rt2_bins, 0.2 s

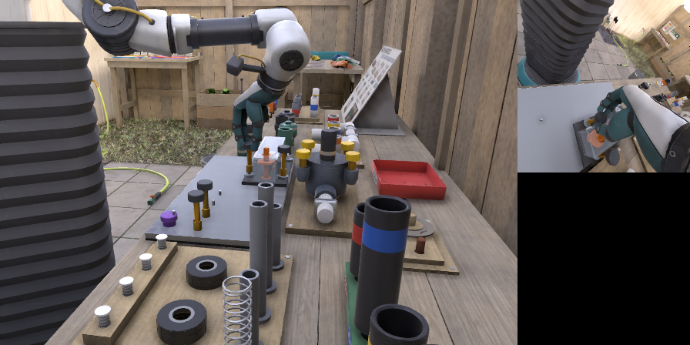R 436 -392 97, 0 0 -100, -21 98 0, 18, tips 15 30 124, 24 63 125, 6 63 125, -10 43 56, -22 41 51. Base. Camera 127 -1180 326, 36 87 -33, 92 -39 0

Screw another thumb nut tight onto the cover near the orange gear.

0 130 128 128 128 128 110 245 128 128 128 128 128 128 128 128 128 128 128 128 128 128 128 128 128 128
